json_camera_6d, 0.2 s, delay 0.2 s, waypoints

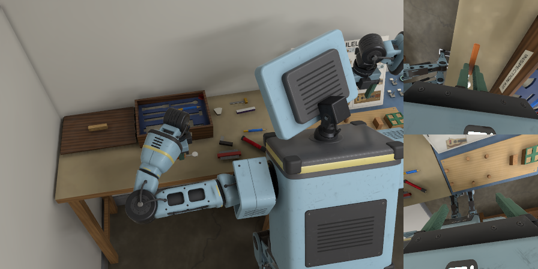R 527 -134 1245, 3 62 79, 99 -13 7, 110. L -79 78 1353, 3 62 79, -24 -76 60, 11. Base. Camera 1183, -3 -62 -79
{"right": {"position": [0.527, -0.134, 1.245], "rotation": [-0.144, -0.775, 0.615, 0.989, -0.131, 0.066], "gripper": 0.110}, "left": {"position": [-0.079, 0.078, 1.353], "rotation": [-0.971, 0.204, -0.128, -0.239, -0.760, 0.605], "gripper": 0.011}, "base": [0.000, 0.000, 0.000]}

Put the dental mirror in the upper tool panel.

{"right": {"position": [0.527, -0.134, 1.246], "rotation": [-0.144, -0.775, 0.615, 0.989, -0.131, 0.066], "gripper": 0.110}, "left": {"position": [-0.082, -0.036, 1.393], "rotation": [-0.969, 0.208, -0.132, -0.245, -0.756, 0.607], "gripper": 0.008}, "base": [0.000, 0.000, 0.000]}
